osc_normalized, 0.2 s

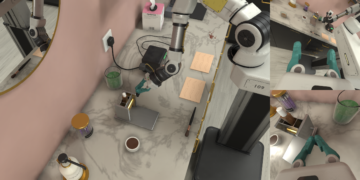R 175 -561 90, 41 -67 -62, -85 -52 1, 0. L 367 108 315, -19 -89 -41, -96 7 28, 72. Camera 776 -272 938, -55 -28 -79, -39 92 -6

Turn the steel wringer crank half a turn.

[-0.001, 0.002, -0.013, 0.000, 0.000, 0.000, 1.00, 0.000, 0.000, 0.000, 0.000, 0.000, 0.000, -1.00]
